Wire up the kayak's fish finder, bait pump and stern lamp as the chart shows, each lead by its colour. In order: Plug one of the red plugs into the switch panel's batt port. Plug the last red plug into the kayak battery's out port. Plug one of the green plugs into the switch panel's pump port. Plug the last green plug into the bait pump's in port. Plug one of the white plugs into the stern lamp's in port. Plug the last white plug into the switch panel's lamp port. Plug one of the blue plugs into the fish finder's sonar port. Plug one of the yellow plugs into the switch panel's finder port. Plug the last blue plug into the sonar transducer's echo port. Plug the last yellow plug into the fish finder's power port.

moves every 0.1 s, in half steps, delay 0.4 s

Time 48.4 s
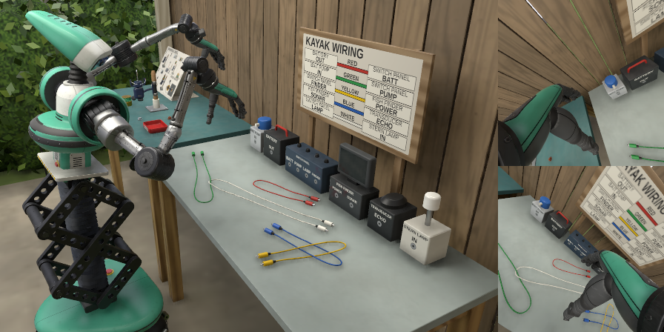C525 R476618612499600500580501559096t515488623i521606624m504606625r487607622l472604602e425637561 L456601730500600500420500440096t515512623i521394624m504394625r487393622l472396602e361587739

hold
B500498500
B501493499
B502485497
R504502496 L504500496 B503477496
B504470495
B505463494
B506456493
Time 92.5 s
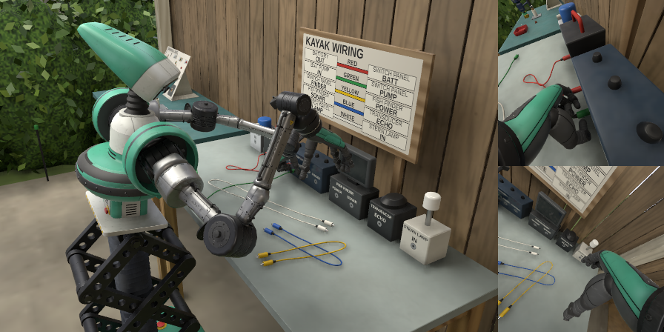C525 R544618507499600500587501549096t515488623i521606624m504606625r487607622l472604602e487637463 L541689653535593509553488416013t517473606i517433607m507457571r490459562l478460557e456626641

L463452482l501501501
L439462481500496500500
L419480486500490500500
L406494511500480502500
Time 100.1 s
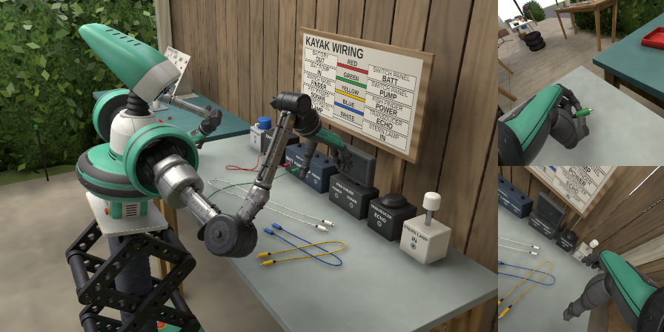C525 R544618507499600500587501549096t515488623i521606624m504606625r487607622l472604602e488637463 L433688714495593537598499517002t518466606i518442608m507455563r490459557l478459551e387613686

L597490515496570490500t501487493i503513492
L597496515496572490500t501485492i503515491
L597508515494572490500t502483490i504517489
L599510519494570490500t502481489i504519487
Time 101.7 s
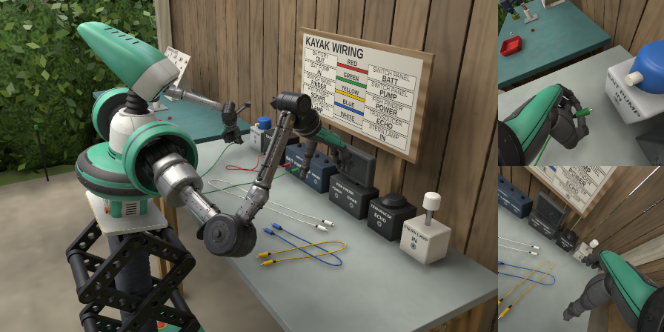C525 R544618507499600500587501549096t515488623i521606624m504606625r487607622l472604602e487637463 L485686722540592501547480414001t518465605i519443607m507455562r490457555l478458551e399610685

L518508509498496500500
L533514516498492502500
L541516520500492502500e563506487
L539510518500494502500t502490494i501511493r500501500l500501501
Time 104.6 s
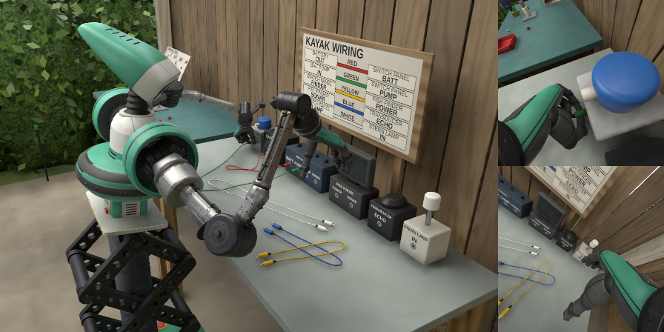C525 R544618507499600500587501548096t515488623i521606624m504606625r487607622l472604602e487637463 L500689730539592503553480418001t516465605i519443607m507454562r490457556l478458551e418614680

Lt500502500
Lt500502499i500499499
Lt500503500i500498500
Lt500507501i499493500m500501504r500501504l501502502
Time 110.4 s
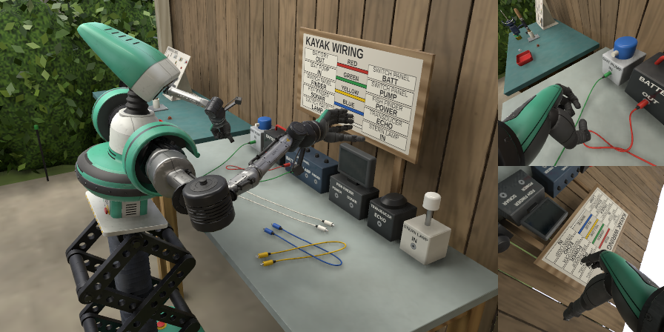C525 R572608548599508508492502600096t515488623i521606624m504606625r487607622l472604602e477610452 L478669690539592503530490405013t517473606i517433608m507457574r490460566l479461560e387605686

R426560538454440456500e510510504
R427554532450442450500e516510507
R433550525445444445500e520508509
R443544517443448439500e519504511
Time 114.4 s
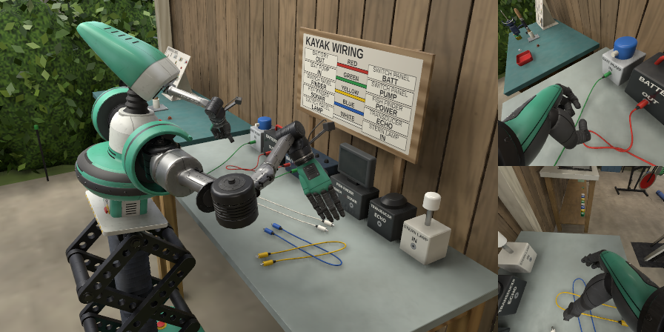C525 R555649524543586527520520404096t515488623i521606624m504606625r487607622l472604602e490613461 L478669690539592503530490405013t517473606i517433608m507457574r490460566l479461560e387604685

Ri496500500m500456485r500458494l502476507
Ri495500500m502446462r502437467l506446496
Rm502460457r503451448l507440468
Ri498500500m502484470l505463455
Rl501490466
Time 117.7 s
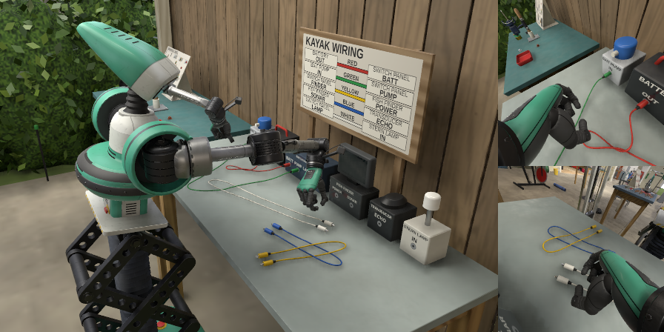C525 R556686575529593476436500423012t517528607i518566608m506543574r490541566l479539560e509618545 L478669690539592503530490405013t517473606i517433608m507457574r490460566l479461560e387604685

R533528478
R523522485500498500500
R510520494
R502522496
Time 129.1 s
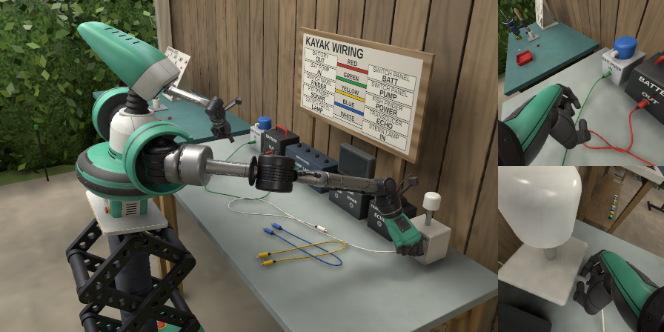C525 R613691522517594530546519413001t518535606i519557607m506544563r490543556l478542551e514618504 L478669690538592503530490405013t517473606i517433608m507457574r490460566l479461560e387604686

R490468492t499493500i499507499m500499504r500498504l500499503 L563522399506562500500e556490493
R475454485t500495501i499507500m500500506 L565528397506562498500e562496491
R455454480t500498501i499504500m500500506r500498507l501498506 L563536397504562498500e564504489
R435470479m500500506r500500504l500499503 L565540397504564498500e567510485
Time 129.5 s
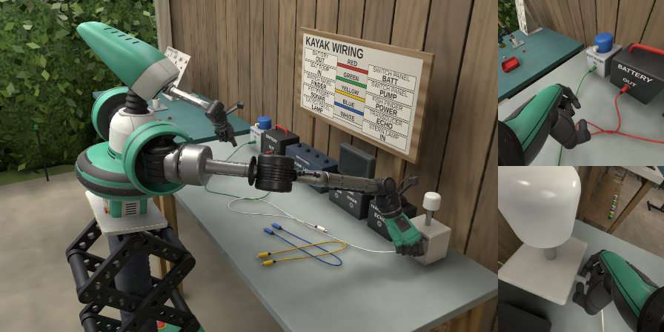C525 R613691522517594530546519413004t518533606i518560608m506544563r490543556l478542551e514618504 L483671682538592497515491402013t517473606i517433608m507457574r490460566l479461560e392604685

R420480494502498500500m500499505r500500504l500500503 L561542401504560496500e565510483
R411480520502498498500m500500504l500500502 L556542409504554496500
R404474545504500498500m500500502r500500502 L543534432502542496500
R399468561504500496500 L528520459500526496500
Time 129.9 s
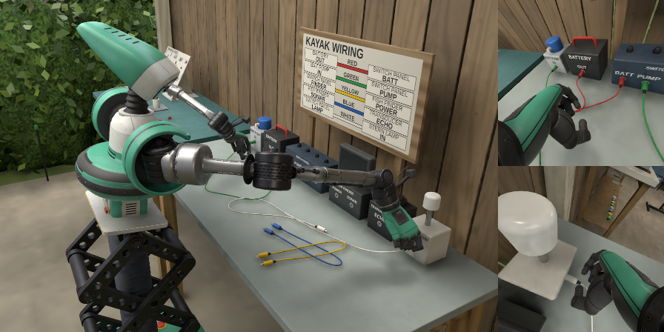C525 R608683519517594530546519413014t517527606i517567607m506544568r490541560l478540554e512612494 L497677659534593485468496405013t517473606i517433608m507457574r490460566l479461560e404603683

R395466565504500496500r500499501l501500501 L513508481500512498500
R393462567504500496500r500499501 L504500494500504498500
R399466563504500496500r500499501
R409472559l500499501
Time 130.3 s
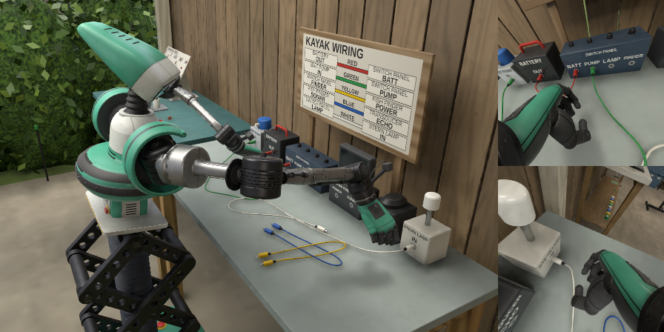C525 R591679522519593531546519413013t517528606i517567607m506543574r490541564l478540558e504608478 L509685640527593476435499424013t517473606i517433608m507457574r490460566l479461560e417605680

R430478545502500498500
R457486528
R479494513
L500500500
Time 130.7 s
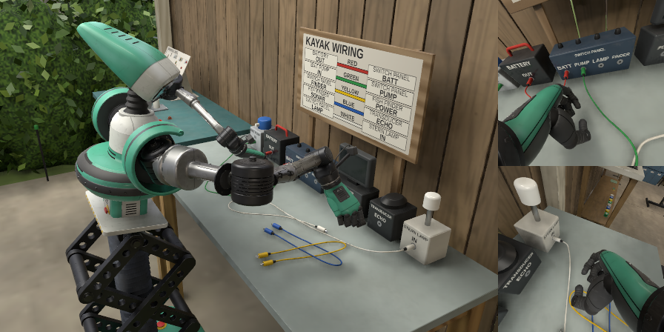C525 R573672533522592533547520414013t517528606i517567607m506543574r490540566l479540559e499607471 L510686638527593474431500427013t517473606i517433608m507457574r490460566l479461560e419606679

hold
hold
B500498500
B500492500
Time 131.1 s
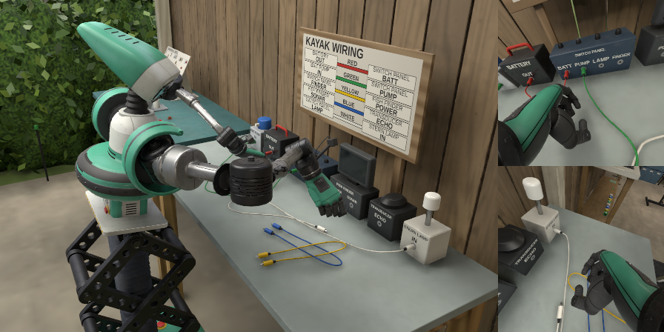C525 R560668541524591534547520414013t517528606i517567607m506543574r490540566l479539560e499607471 L510686638527593474431500427013t517473606i517433608m507457574r490460566l479461560e419606679

B500483500
B500473500
B500464500
B500456499
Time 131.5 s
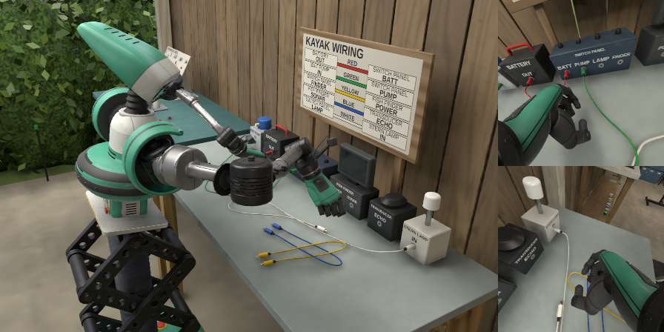C525 R560668541524591534547520414013t517528606i517567607m506543574r490540566l479539560e499607471 L510686638527593474431500427013t517473606i517433608m507457574r490460566l479461560e419606679

B500450499
B500445500
B500441500
B500438500
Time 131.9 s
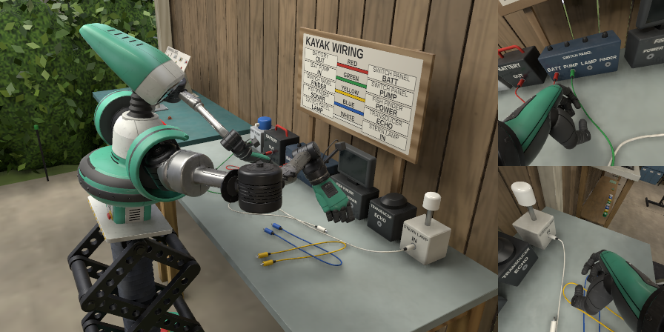C525 R564668533524591534547520414013t517528606i517567607m506543574r490540566l479539560e504607462 L515686630527593474431500427013t517473606i517433608m507457574r490460566l479461560e424606670

B500437500
B500438500
B500440499
B500444500
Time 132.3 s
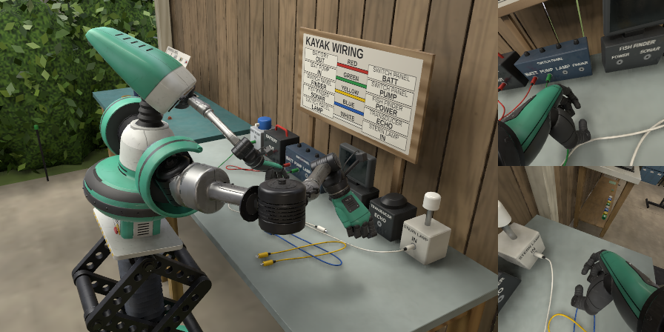C525 R576668511524591534547520414013t517528606i517567607m506543574r490540566l479539560e515607443 L527686607527593474431500427013t517473606i517433608m507457574r490460566l479461560e434606651

B500449500
B500456500
B500463499
B500472500
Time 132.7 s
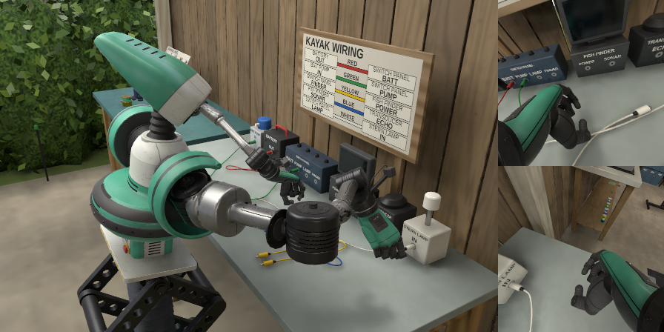C525 R587668491524591534547520414013t517528606i517567607m506543574r490540566l479539560e526607421 L538686588527593474431500427013t517473606i517433608m507457574r490460566l479461560e446606629

B500481500
B500491500
hold
hold
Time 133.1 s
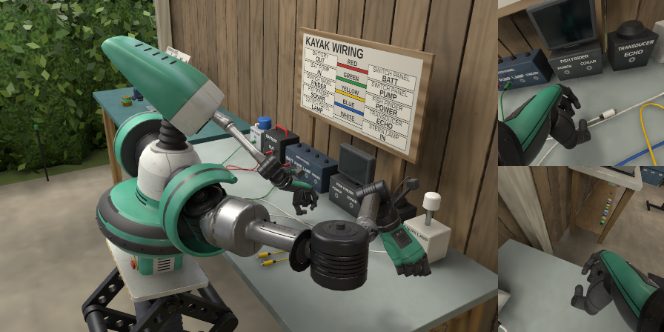C525 R597668473524591534547520414013t517528606i517567607m506543574r490540566l479539560e535607405 L548686570527593475431500427013t517473606i517433608m507457574r490460566l479461560e455606613

hold
hold
hold
hold
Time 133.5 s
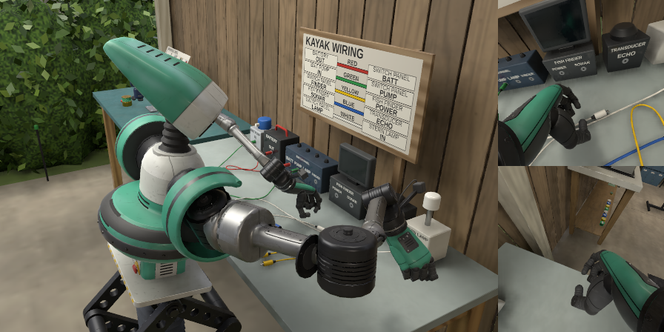C525 R599668470524591534547520414013t517528606i517567607m506543574r490540566l479539560e538607400 L549686567527593474431500427013t517473606i517433608m507457574r490460566l479461560e458606609

hold
L504504496
L511510489
L525520477
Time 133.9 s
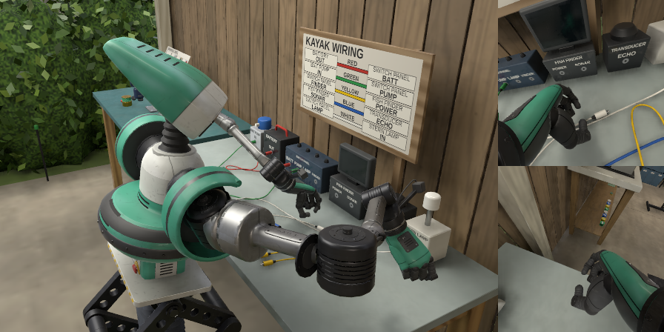C525 R599668470524591534547520414013t517528606i517567607m506543574r490540566l479539560e538607400 L549686567527593474431500427013t517473606i517433608m507457574r490460566l479461560e458606609

L533528468500502500500
L529526473
L517522483
L508520492
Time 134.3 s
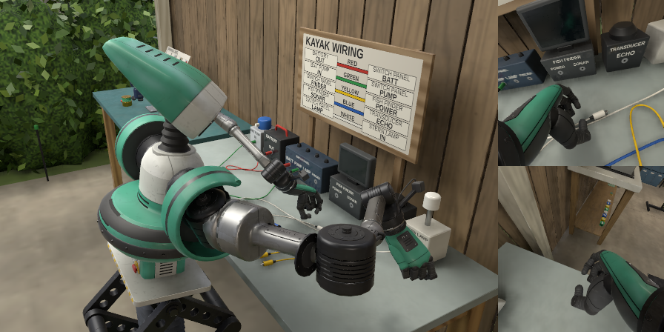C525 R598668470524591534547520414013t517528606i517567607m506543574r490540566l479539560e538607401 L551688566527593474431500427013t517473606i517433608m507457574r490460566l479461560e459607608

L502520496
L500520500
L498518500
L498512500
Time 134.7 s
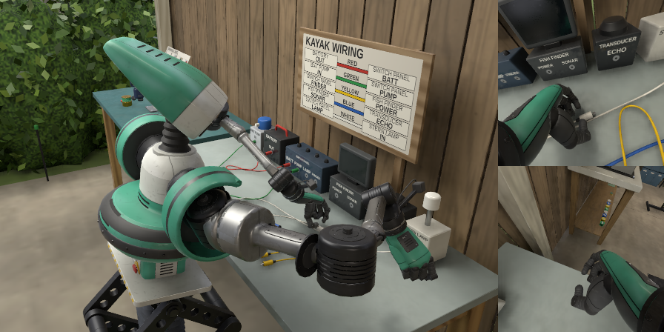C525 R598668470524591534547520414013t517528606i517567607m506543574r490540566l479539560e538607401 L556693561527593474431500428013t517473606i517433608m507457574r490460566l479461560e467610604

L500506500
hold
hold
hold
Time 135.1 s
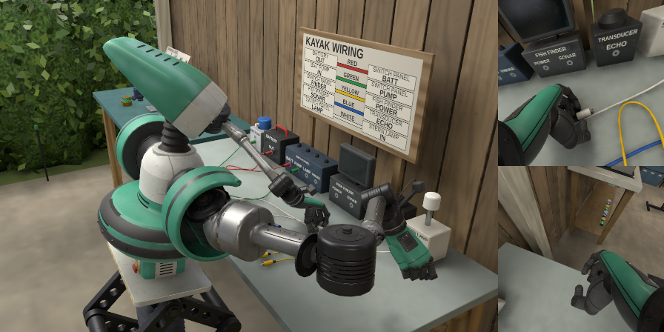C525 R598668470524591534547520414013t517528606i517567607m506543574r490540566l479539560e538607401 L556697561527593474431500428013t517473606i517433608m507457574r490460566l479461560e468613604

hold
L498502498
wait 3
Lt500495500i500505500
L498500500
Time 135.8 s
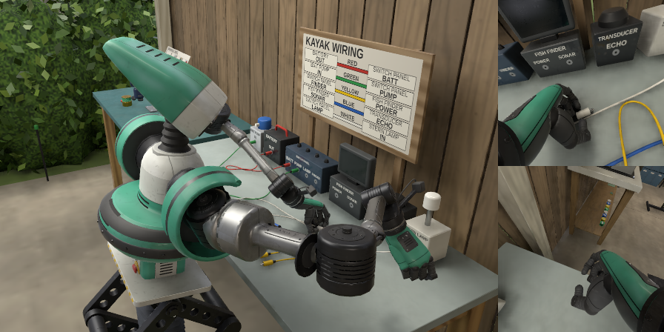C525 R598668470524591534547520414013t517528606i517567607m506543574r490540566l479539560e538607401 L556697561527593474431500428012t517473606i517433608m507457574r490460566l479461560e468613604

Li500505500
L500500500i501505500
Lt500499500i501505500
Lt500498500i500505500
Lt500499500i500501500
Lt501498499i501503498m500500499r500500499l500500499
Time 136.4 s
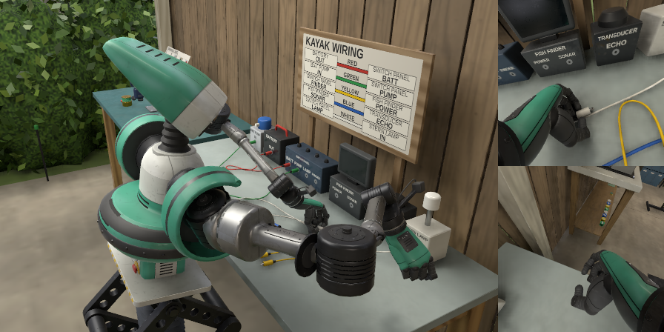C525 R598668470524591534547520414013t517528606i517567607m506543574r490540566l479539560e538607401 L556697561527593474431500428006t517468606i518438608m507457574r490460566l479461560e468613604

Lt501496498i501505497m500500497r500500497l500500497
hold
Lm500500497r500500497l501500497
Lm500500497r500500497
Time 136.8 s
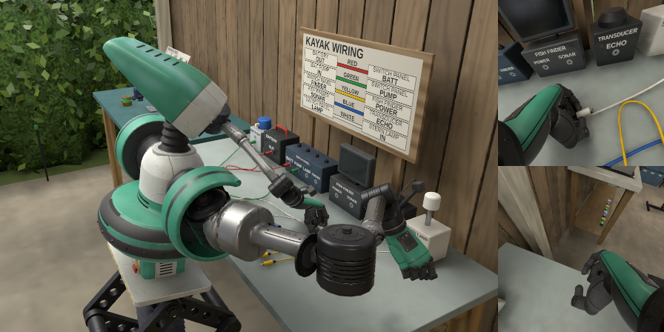C525 R598668470524591534547520414013t517528606i517567607m506543574r490540566l479539560e538607401 L556697561527593474431500428003t517468606i518441609m507457574r490460566l479461560e468613604

Lm500500497l500499498
L500496500m500500497r500500497l500500498
L502492502
L506480504m500500497r499499498l500499498
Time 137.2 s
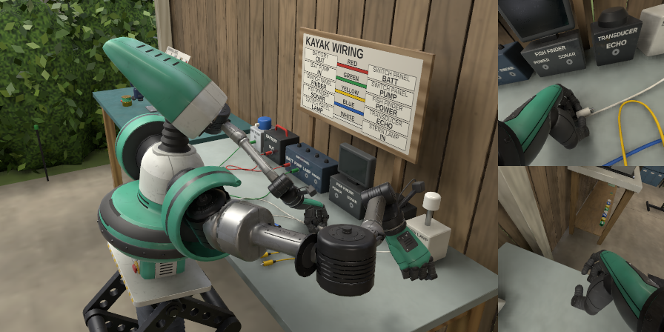C525 R598668470524591534547520414013t517528606i517567607m506543574r490540566l479539560e538607401 L556697561527593474431500428003t518467606i518442608m507457571r490460563l479461556e468613604

L508466504
L508462504
L506472504m500499499r500499499l500499499
L504484504
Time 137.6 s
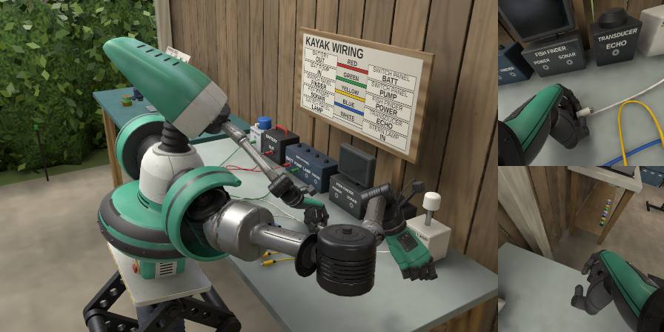C525 R598668470524591534547520414013t517528606i517567607m506543574r490540566l479539560e538607401 L556697561527593474431500428002t518467606i518442608m507457567r491460560l479461554e468613604

hold
L500498500
hold
hold
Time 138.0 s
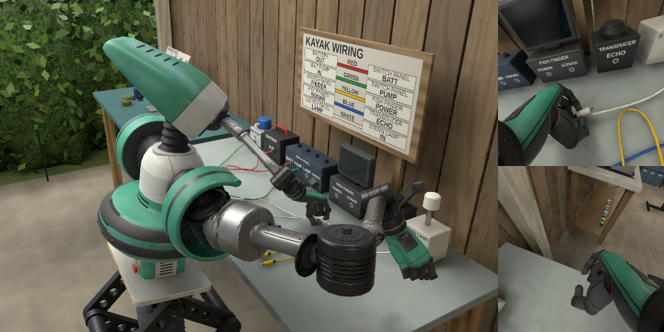C525 R598668470524591534547520414013t517528606i517567607m506543574r490540566l479539560e538607401 L557691561527593474431500428003t518467606i518442608m507457565r490459559l479459553e467610604

L498500502t500497499i501504499r500499500
L496502506t500498499m500500501l500501501e496494502
L494504510i500503499m500500502r500500501l501501502
L494502510m500500503r500501502
L494502508t500498499r500501503l501501502
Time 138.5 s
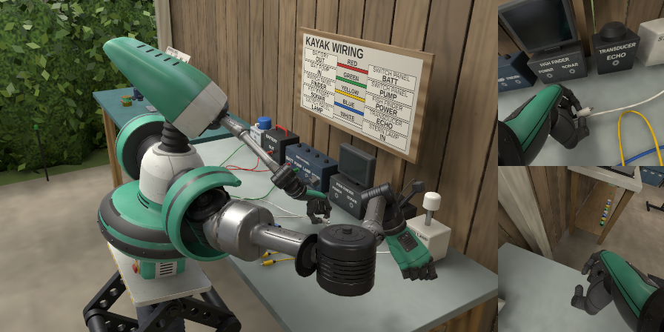C525 R598668470524591534547520414013t517528606i517567607m506543574r490540566l479539560e538607401 L558690562527593474431500428003t518467606i518442608m507456565r490458558l478459552e467609604

L494502508m500501502
Lm500501502r500500502l500500502
Lt500499499
Lm499500502r500500501
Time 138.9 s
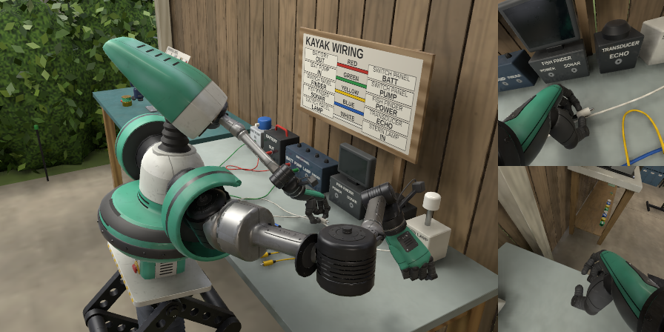C525 R598668470524591534547520414013t517528606i517567607m506543574r490540566l479539560e538607401 L557691563527593474431500428003t518467607i518442608m507456567r490458559l479460554e466609605

Ll500500501
hold
Lr500500501
L498498504500498500500
L496494510498494502500
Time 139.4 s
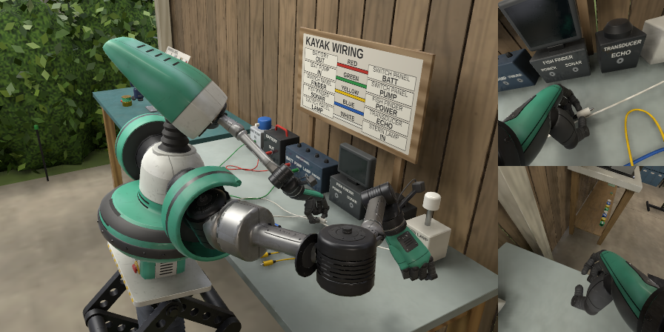C525 R598668470524591534547520414013t517528606i517567607m506543574r490540566l479539560e538607401 L556691564527593474431500428003t518467607i518442608m507457569r490459562l479460556e465609605

L491488518496488504500
L487484525492484504500
L485482531492480506500
L484480535492478506500
L484480535490478506500
L486480535490478506500
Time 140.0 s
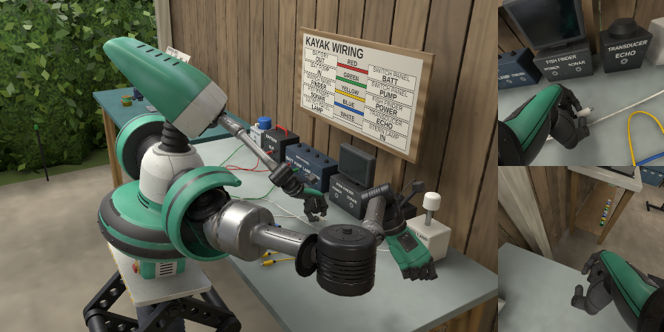C525 R598668470524591534547520414013t517528606i517567607m506543574r490540566l479539560e538607401 L555690566527593474434498425003t518467607i518442608m506457570r490459563l478460557e464608606

L487482531492480506500
L489486523494486504500
L493492512496492502500
L496496506
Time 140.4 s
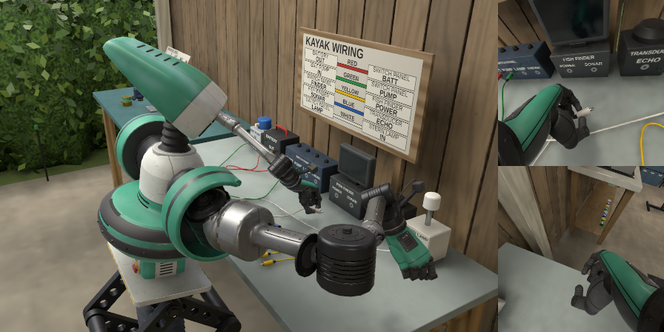C525 R598668470524591534547520414013t517528606i517567607m506543574r490540566l479539560e538607401 L552687572527592473444492418003t518467607i518442608m506457570r490459563l478460557e459607608

hold
hold
hold
L498500510500494500500t500493497i501507497
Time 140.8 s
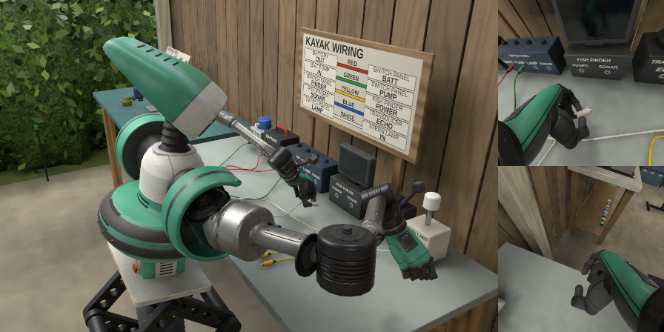C525 R598668470524591534547520414013t517528606i517567607m506543574r490540566l479539560e538607401 L550684578527592470455485412003t518467607i518442608m506457570r490459563l478460557e456606609

L493500524502486500500t501485492i503514492m500500499r500500499l500500499
L483502559502470500500t503478486i505521486m500500497r500500497l500500498e486494505
L474504589502454502500t503477485i505521485
L470504616502442502500i505521485m500500497r500500497l501499498
L464508624502436502500m500500497r500499497l501499498
